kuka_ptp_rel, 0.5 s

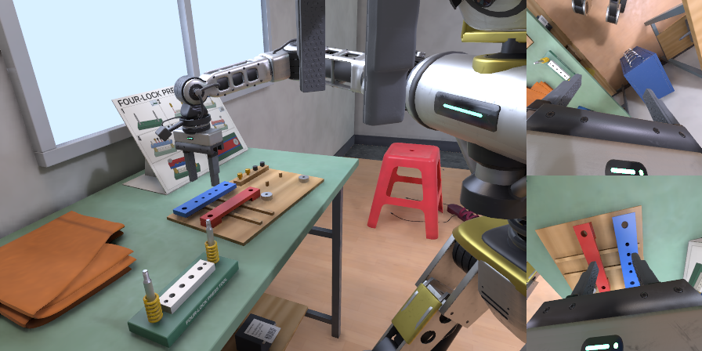R joints 108 65 -114 87 -82 83 -25, 464 -401 96, 0 0 -100, 71 -70 0, 60. L joints 153 37 -118 95 138 -101 50, 361 180 382, 0 0 -100, 0 100 0, 110. Torso joints 329. Base. Camera 462 421 424, -16 -91 -38, -98 20 -7

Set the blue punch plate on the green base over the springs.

R: PTP_REL {A1 -2.84, A2 1.76, A3 -0.13, A4 -5.41, A5 -0.24, A6 -2.04, A7 -5.58}
